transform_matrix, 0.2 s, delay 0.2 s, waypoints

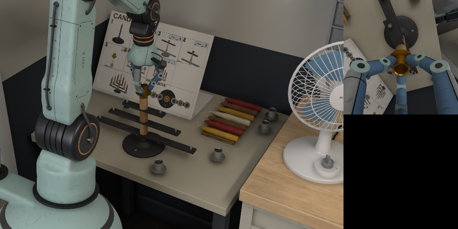R 340 14 219, 1 0 -100, -61 79 0, 20, tips 0 -17 145, 17 8 146, -16 11 146. Base. Camera -848 -716 1039, 74 39 -55, 48 -88 2
matrix: -0.792 -0.610 0.007 0.340 -0.610 0.792 0.004 0.014 -0.008 -0.001 -1.000 0.219; gripper: 0.020; thumb: 0.000 -0.017 0.145; index: 0.017 0.008 0.146; middle: -0.016 0.011 0.146
base: 0.000 0.000 0.000

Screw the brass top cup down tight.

matrix: -0.986 0.164 0.006 0.340 0.164 0.986 0.001 0.014 -0.006 0.002 -1.000 0.220; gripper: 0.006; thumb: 0.000 0.002 0.134; index: -0.011 -0.005 0.127; middle: 0.010 -0.007 0.128
